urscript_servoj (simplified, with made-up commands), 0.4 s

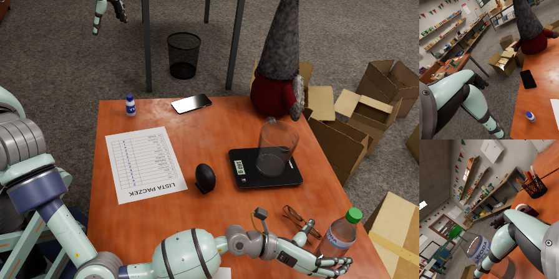R joints 164 132 -130 84 2 -33 126, 381 -879 141, 91 -38 -16, -38 -92 -1, 96, tips 15 -12 123, 21 106 124, 4 106 125, -13 107 122. L joints 117 15 -82 93 80 -96 78, 522 -28 334, 0 0 -100, -100 0 0, 96, tips 15 12 123, 21 -106 124, 4 -106 125, -13 -107 122. Torso joints 252. Camera -163 -846 866, 62 37 -70, 58 -81 9
right: servoj([2.8630, 2.2962, -2.2651, 1.4651, 0.0416, -0.5743, 2.1987])
right: rq_move(0)
right: set_thumb([0.015, -0.012, 0.123])
right: set_index([0.021, 0.106, 0.124])
right: set_middle([0.004, 0.106, 0.125])
right: set_ring([-0.013, 0.107, 0.122])
left: servoj([2.0461, 0.2549, -1.4252, 1.6308, 1.3977, -1.6803, 1.3543])
left: rq_move(0)
left: set_thumb([0.015, 0.012, 0.123])
left: set_index([0.021, -0.106, 0.124])
left: set_middle([0.004, -0.106, 0.125])
left: set_ring([-0.013, -0.107, 0.122])
set_torso([0.252])

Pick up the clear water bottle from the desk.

right: servoj([2.7050, 2.2186, -2.2439, 1.3914, 0.2402, -0.4072, 2.1662])
left: servoj([2.0455, 0.2552, -1.4257, 1.6324, 1.3972, -1.6800, 1.3557])
